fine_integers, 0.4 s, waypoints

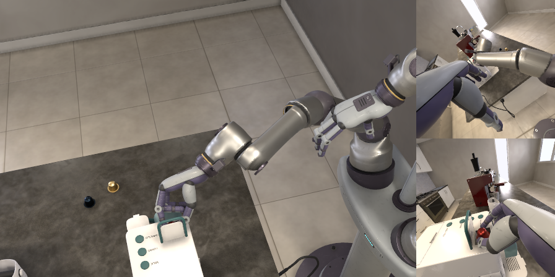R 746 67 270, 34 67 -66, 91 -41 5, 5, tips 18 31 136, 24 69 138, 6 35 95, -11 30 85. L 316 54 421, 0 0 -100, -99 13 0, 106, tips 17 12 136, 28 -115 137, 6 -116 138, -18 -116 134. Camera 791 680 1291, -15 -63 -76, -96 28 -4
74621,6700,27019,-21181,-13983,-10057,480,1765,3097,13614,2404,6920,13830,550,3534,9526,-1088,2989,8536,31624,5422,42146,20669,-23653,3,10560,1654,1208,13575,2840,-11490,13726,550,-11557,13784,-1764,-11601,13379

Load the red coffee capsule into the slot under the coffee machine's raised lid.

74614,6710,27036,-21179,-13995,-10055,1034,1692,2698,13606,2415,7229,13826,550,3518,9579,-1091,2985,8608,31621,5432,42154,20668,-23654,4,10560,1654,1207,13576,2840,-11490,13726,550,-11557,13784,-1764,-11601,13379
